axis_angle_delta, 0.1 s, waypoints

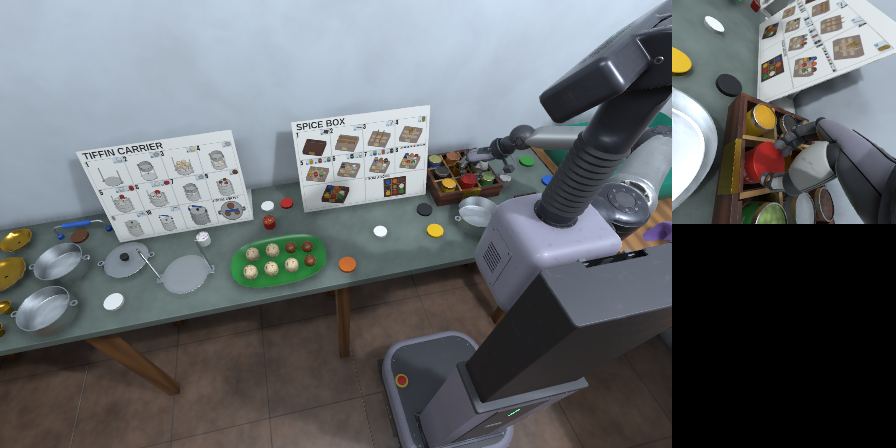R 491 -152 86, 0 0 -100, 64 77 0, 32, tips 12 16 105, 20 60 106, 5 60 105, -9 34 56. Base. Camera -266 435 916, 61 -11 -78, -20 -98 -2

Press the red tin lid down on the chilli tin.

position: 0.0 0.0 0.0; rotation: 1.00 -0.08 -0.01 0.4; gripper: 2.6; thumb: 0.0 0.4 -0.1; index: -0.1 -0.2 0.0; middle: 0.0 -0.1 0.0; ring: 0.0 0.0 0.0
base: 0.0 -0.1 0.0
